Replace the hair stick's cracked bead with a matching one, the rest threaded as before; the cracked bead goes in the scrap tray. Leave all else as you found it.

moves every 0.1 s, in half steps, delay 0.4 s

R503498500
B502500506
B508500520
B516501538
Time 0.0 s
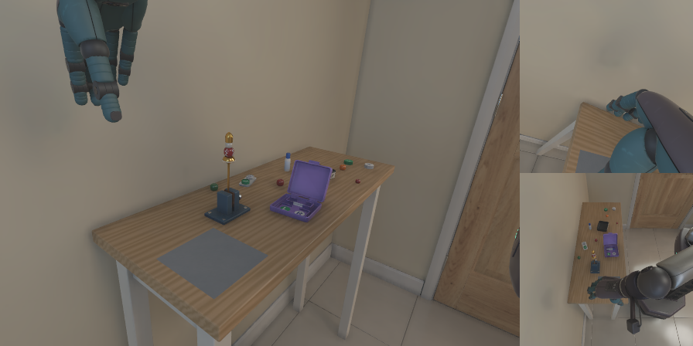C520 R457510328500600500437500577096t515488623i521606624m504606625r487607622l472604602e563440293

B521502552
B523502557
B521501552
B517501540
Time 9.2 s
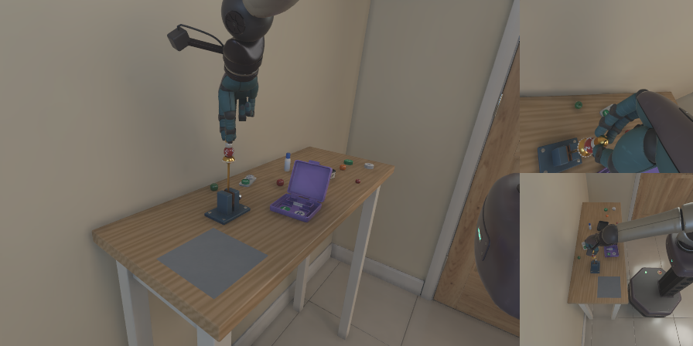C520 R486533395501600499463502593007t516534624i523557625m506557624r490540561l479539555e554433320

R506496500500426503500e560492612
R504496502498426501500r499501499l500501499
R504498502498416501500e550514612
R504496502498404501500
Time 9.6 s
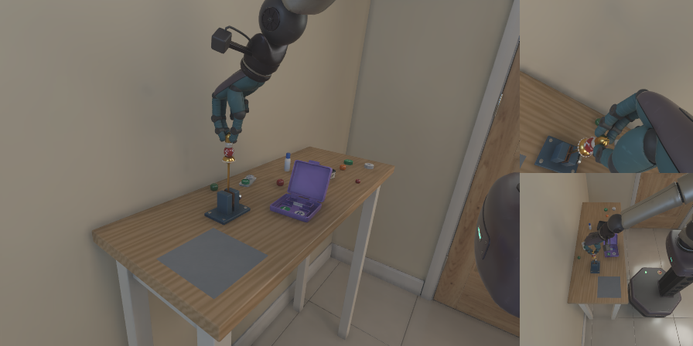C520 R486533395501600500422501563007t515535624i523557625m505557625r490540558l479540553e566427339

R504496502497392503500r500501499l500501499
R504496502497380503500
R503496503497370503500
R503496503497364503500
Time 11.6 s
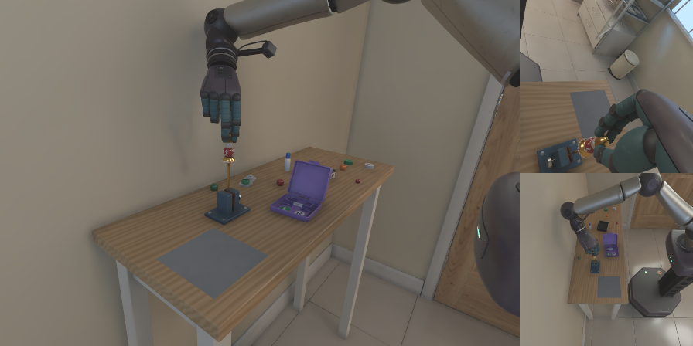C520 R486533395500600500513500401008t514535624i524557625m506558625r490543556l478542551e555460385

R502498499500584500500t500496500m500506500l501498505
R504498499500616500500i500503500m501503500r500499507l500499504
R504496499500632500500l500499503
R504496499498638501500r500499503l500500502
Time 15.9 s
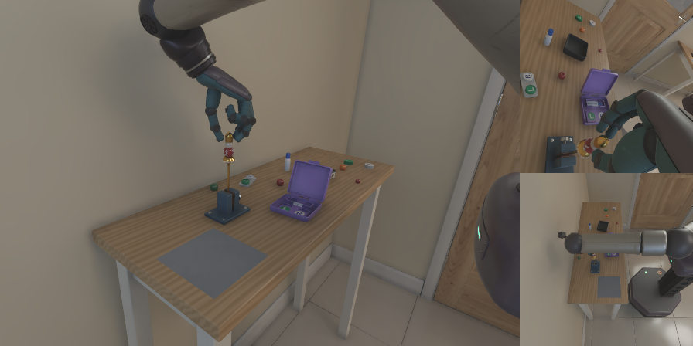C520 R486533395500600500592500539016t515531624i524563625m507562625r490540566l479540559e524466321

R503498497500378500500t500499500i500495500m500500499
R503498497500366500500t500503499i499498499m500497498
R504498499500362500500t501510497i499496498m499494497r500500498l500500499
R504498499501360502500t501517495i498494497m499491496r500500497l500500497
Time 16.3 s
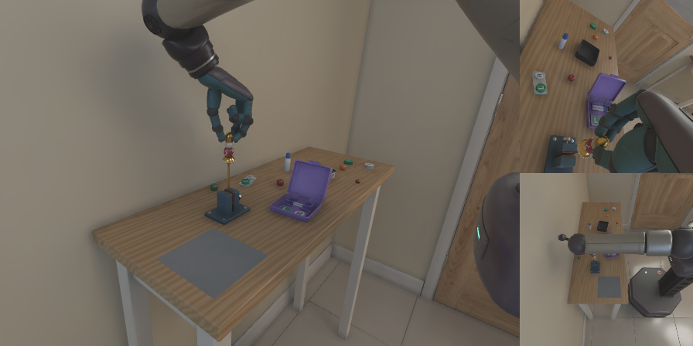C520 R486533395500600500578500562010t515533624i524558626m507559626r490540566l479540559e527461315

R504498499501360502500t501517494i498493497m499491496l501500497
R504500499501364502500i498492497r500500497
R504498499501382502500r500500497l501501498
R504498499503400503500m500492497l500500498e584442615
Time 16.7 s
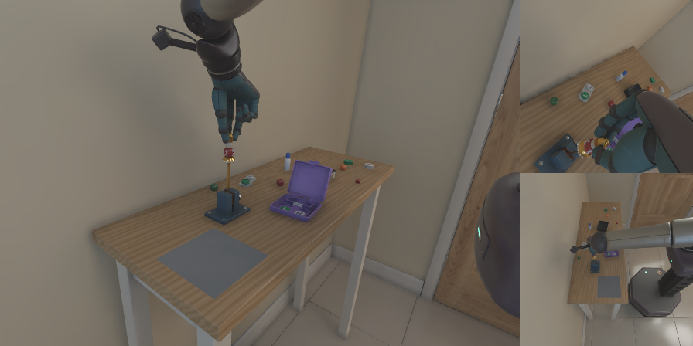C520 R486533395500600499511501599008t516534624i524557625m506557625r490540564l478540558e542445309

R504496499503414503500r500500497l500500498e573460611
R506496500501420502500t499515495r500500497l500500498e568474612
R504496502501424502500
R504496502501426502500r500501498l500501498e560494612
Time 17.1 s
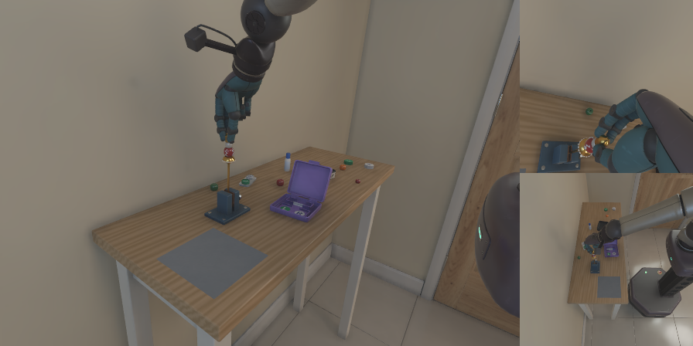C520 R486534395501600499449502586007t516535624i524557625m506557625r490540561l479540555e554433321

R504496502500428503500e552502602
R504498502498420501500
R504496502498408501500r499501499l500501499e540526613
R503496503497394503500
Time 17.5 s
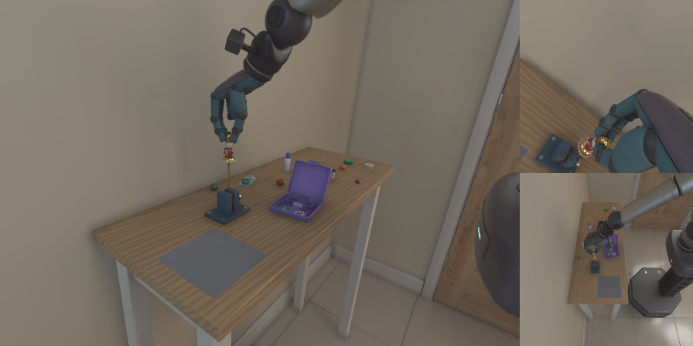C520 R486533395501600500413501549007t516535624i524557625m506558625r491540558l479540553e569427344

R503496503497380503500
R503496503497370503500r500501499
R503496503497366503500e470578601
R503496503498364501500
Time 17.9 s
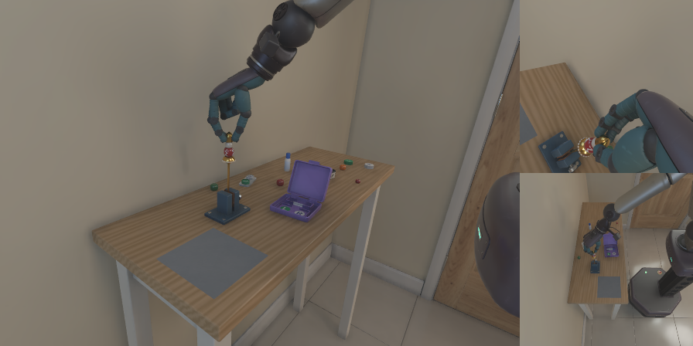C520 R486533395502600501400502501007t516535624i524557625m506558625r490541557l478542551e575430362

R501496502498362501500
R501498502499362498500
R501498502499368498500
R501498502499384498500
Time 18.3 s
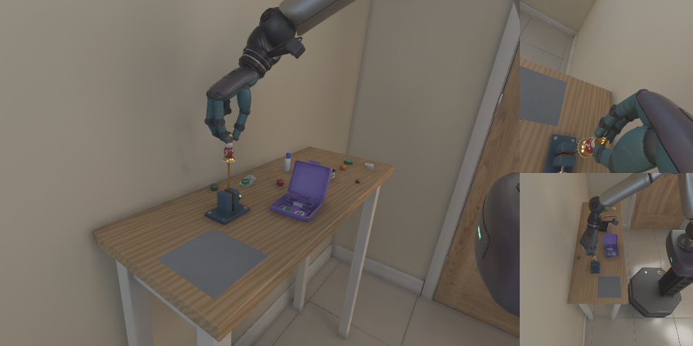C520 R486533395500600501428501431007t516534624i524556625m506557625r490542556l478542551e573442379

R501496502499424498500
R501496502499460498500
Rt498515495r500501499
hold
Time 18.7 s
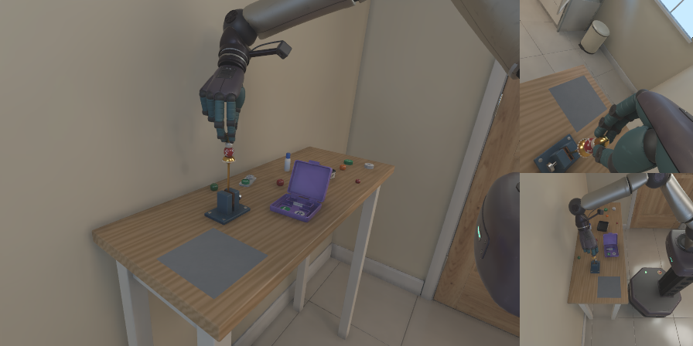C520 R486533395499600500496500400007t516535624i524557625m506557625r490542556l478542551e560457386

R503498500502500499500
hold
Rt498514495
R500498500500502500500t499507498i499496499m500496498
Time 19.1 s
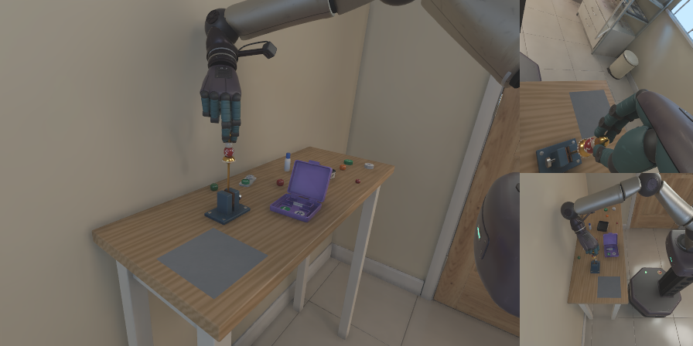C520 R486533395500600499514499401007t515535624i524557625m506558626r490543556l478542551e556460386

R500496500500504500500t500499500i500501500m500501500
R501498502500508500500t500498500i500502500m500502500
R503498500500512500500t500496500i500504500m500504500
R504498499500540500500t500494500i500507499m500507499r500498502l500499502
R504498499501578502500t500496500i500507499m500507499r500499504l501498503
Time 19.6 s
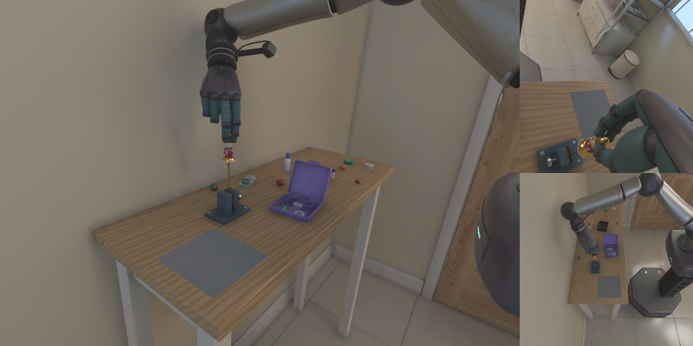C520 R486533395500600500513500401009t515534624i524558626m506559626r490543556l478542551e556460386

R504496499501612502500i500505500m500504500r500497505l501498505
R504496499500630500500i500501500m500501500r500499506l500499503
R504498499498638501500m500499500e576406444
R504500499498640501500r500500504l500500502
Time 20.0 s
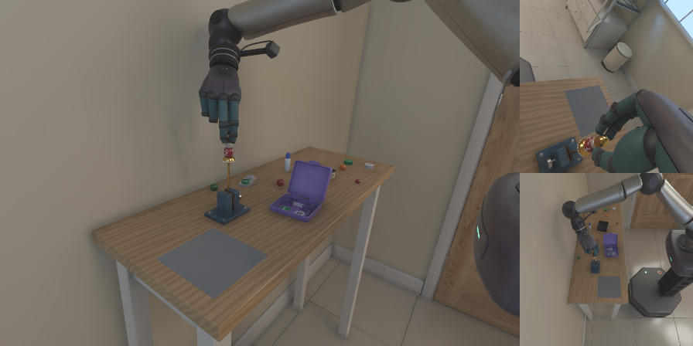C520 R486533395500600500499500400019t515530624i524563625m506564625r490542557l478541552e557459386

R504500499500642500500
R506498500500640500500r500500502
R506498500501630502500l500500502
R506498500501614502500r500500501
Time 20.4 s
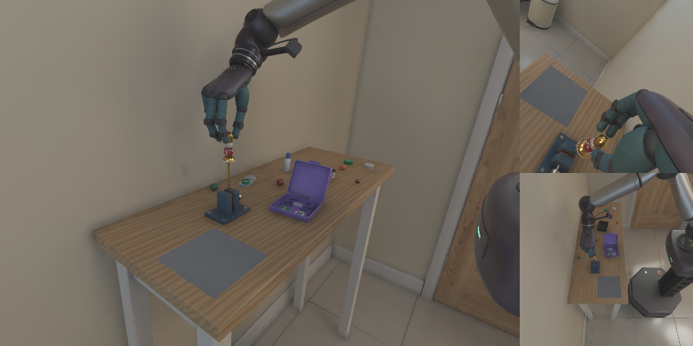C520 R486533395500600500425500434022t515529624i524566625m506566625r490540564l478540556e573441379

R503498500501602502500
R502498499501592502500l501500501
R500496497501584502500e453486388
R500494497503578500500e447496388
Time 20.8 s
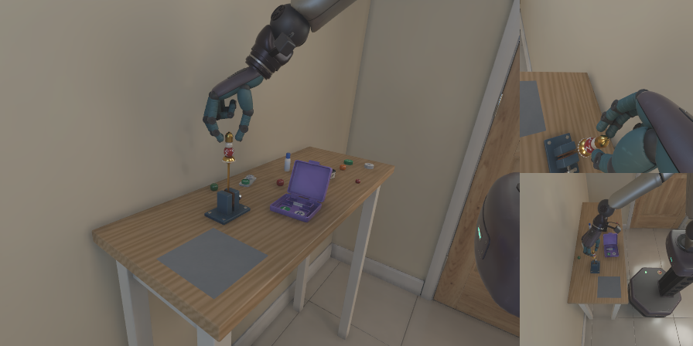C520 R486533395501600499400501504022t515529624i524566625m506566625r490540566l478539558e576430362

R502494499503576500500
R500496500503578500500e435518379
R500496500503584500500e429530379
R500496500503590500500
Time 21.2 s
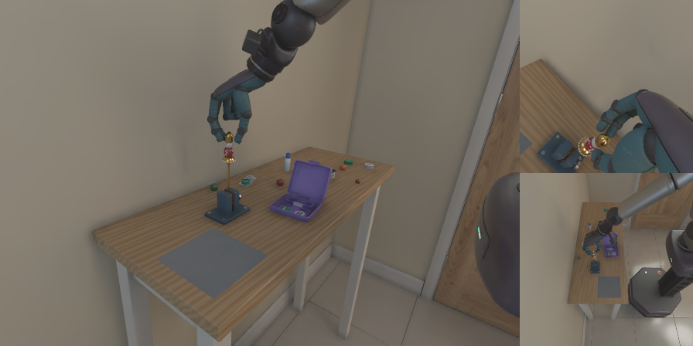C520 R486534395501600499415501552022t515529624i524566625m506566625r490540566l479539559e568427344

R501494502504604499500
R500494500504620499500
R500492500504632499500
R499494498504638499500
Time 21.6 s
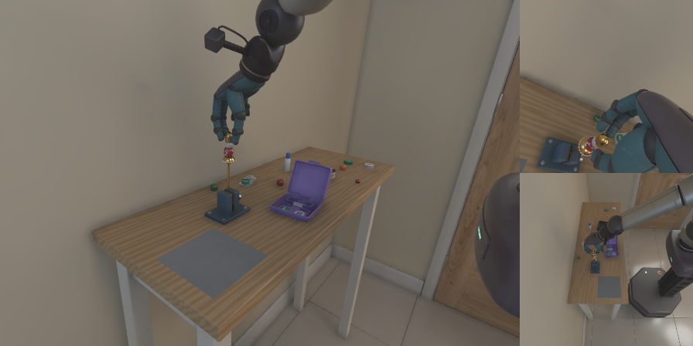C520 R486534395500600498448502585022t515529624i524566625m506566625r490540566l479539559e557431325

R499496498502638499500
R500498497502638499500
R502500499500634497500
R503500497500624497500
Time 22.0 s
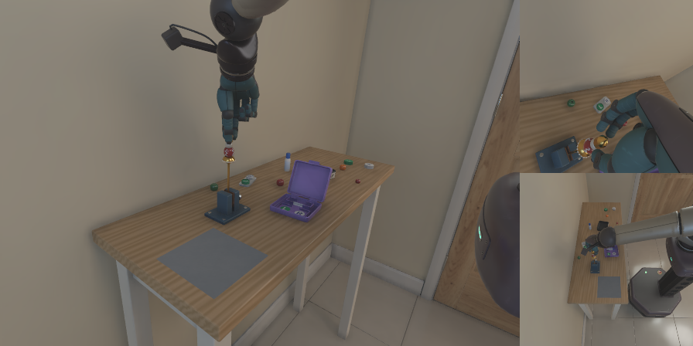C520 R486533395500600499508501600022t515529624i524566625m506566625r490540566l479539559e545442311

R503500497497590497500
R506500498499550498500
R506498498499520498500
hold
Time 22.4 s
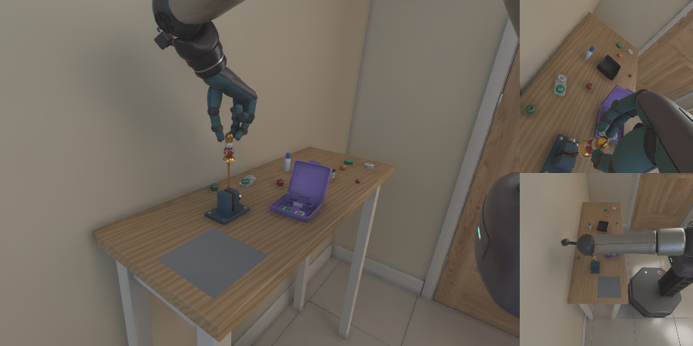C520 R485533395499600501582500558022t515529624i524566625m506566625r490540566l479539559e526463315

hold
hold
Rt500503500i500496500m500495500
R503498500500496500500
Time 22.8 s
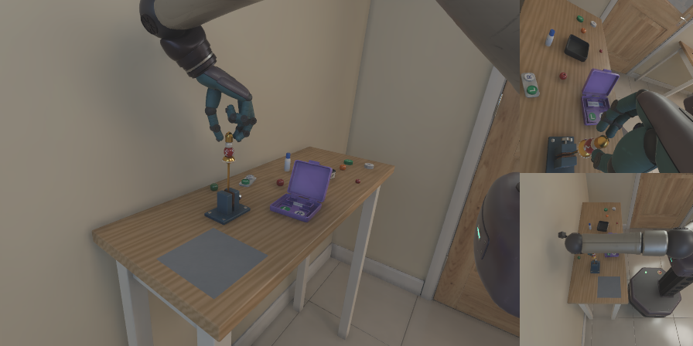C520 R486533395500600500592500539022t515529624i524566625m506566625r490540566l479539559e524466320

R503498500500492500500t500503500m500495500
R503498500498480501500t500503500i500496500m500495500
R503498500498444501500m500495500
R503498500500406500500t500503500i500496500m500495500
